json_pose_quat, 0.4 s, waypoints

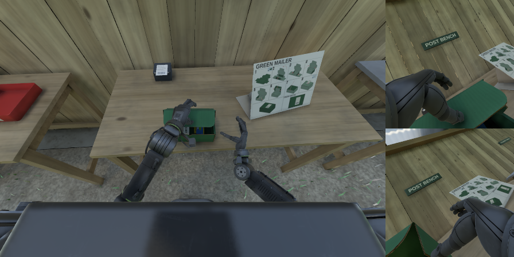R 456 -169 961, 77 64 6, 59 -73 34, 81, tips 13 -11 103, 18 89 104, 3 89 105, -11 90 102, -24 88 86. L 472 0 1031, 56 -40 -73, -77 8 -63, 56, tips 12 -4 105, 20 -73 105, 5 -74 105, -8 -34 55, -18 -33 50. Base. Head 0 58. Camera 121 -1 1475, 53 0 -85, 0 -100 0
{"right": {"position": [0.456, -0.169, 0.961], "rotation": [0.126, -0.594, -0.343, -0.717], "gripper": 0.081, "thumb": [0.013, -0.011, 0.103], "index": [0.018, 0.089, 0.104], "middle": [0.003, 0.089, 0.105], "ring": [-0.011, 0.090, 0.102], "little": [-0.024, 0.088, 0.086]}, "left": {"position": [0.472, 0.000, 1.031], "rotation": [0.101, -0.580, 0.727, -0.353], "gripper": 0.056, "thumb": [0.012, -0.004, 0.105], "index": [0.020, -0.073, 0.105], "middle": [0.005, -0.074, 0.105], "ring": [-0.008, -0.034, 0.055], "little": [-0.018, -0.033, 0.050]}, "base": [0.000, 0.000, 0.000], "head": [0.000, 1.011]}

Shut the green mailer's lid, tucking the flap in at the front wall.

{"right": {"position": [0.482, -0.188, 0.968], "rotation": [0.069, -0.507, -0.595, -0.619], "thumb": [0.013, -0.010, 0.103], "middle": [0.003, 0.089, 0.106], "little": [-0.023, 0.088, 0.086]}, "left": {"position": [0.472, -0.001, 1.030], "rotation": [0.100, -0.576, 0.730, -0.354], "thumb": [0.012, -0.005, 0.105], "ring": [-0.008, -0.034, 0.054], "little": [-0.017, -0.033, 0.049]}, "head": [-0.002, 1.010]}
